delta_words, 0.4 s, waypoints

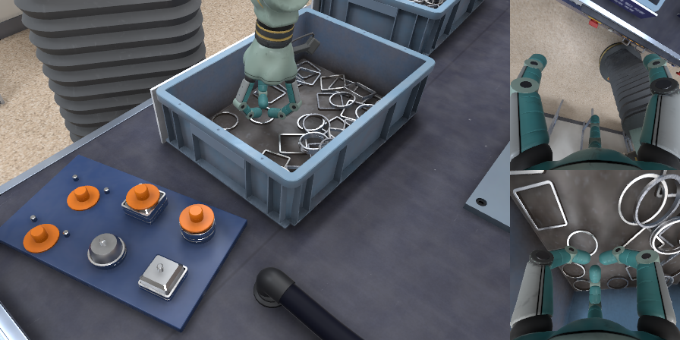R 15 507 621, -9 100 -1, 9 0 -100, 15, tips 0 -16 132, 13 8 132, -13 8 132. L 97 168 1254, 0 100 0, 22 0 -98, 142, tips 0 82 147, 71 -41 147, -71 -41 147. Base. Camera 546, 0 73 69, 100 0 0

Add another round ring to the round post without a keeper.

R left 3 up 22 away 23 tipaway 1 cw 12 tipright 5 open 33t500484500i515508501m485508501 L right 0
